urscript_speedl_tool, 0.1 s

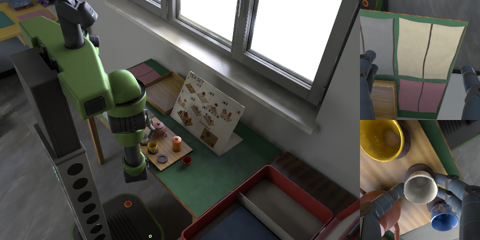R -193 1272 1206, 0 100 0, -98 0 -21, 39, tips 0 -29 145, 12 27 147, -12 28 146. L -518 1114 1598, 0 100 0, -65 0 76, 126, tips 0 75 145, 12 -74 147, -12 -74 147. Base. Camera 1338, 0 69 73, 100 0 0

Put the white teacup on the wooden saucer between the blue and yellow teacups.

speedl(in_tool([0.000, 0.000, 0.000, 0.00, 0.00, 0.00]), a=5) # right
rq_move(205) # right
set_thumb([0.000, -0.019, 0.013]) # right
set_index([0.000, 0.018, -0.002]) # right
set_middle([0.000, 0.025, 0.006]) # right
speedl(in_tool([0.000, 0.000, 0.000, 0.00, 0.00, 0.00]), a=5) # left
rq_move(0) # left
set_thumb([0.000, 0.000, 0.000]) # left
set_index([0.000, 0.000, 0.000]) # left
set_middle([0.000, 0.000, 0.000]) # left
set_base([0.000, 0.000, 0.00])
